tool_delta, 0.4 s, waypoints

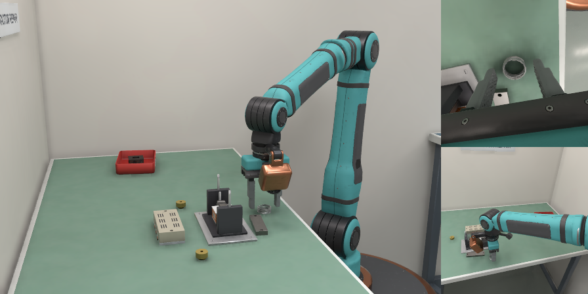R 109 473 1238, 0 100 0, 98 0 22, 55. Camera 1359, 0 26 97, 100 0 0

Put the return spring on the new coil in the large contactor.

R500500511500500500500
